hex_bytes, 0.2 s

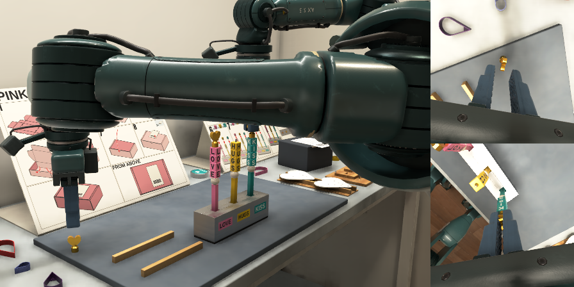R 71 165 895, 0 100 0, -45 0 89, 5. L -235 294 741, 0 100 1, -27 -1 96, 21. Base. Camera 370, 0 22 98, 100 -1 0

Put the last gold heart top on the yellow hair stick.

800800800800800800FFF800800800800800800CEB800800800
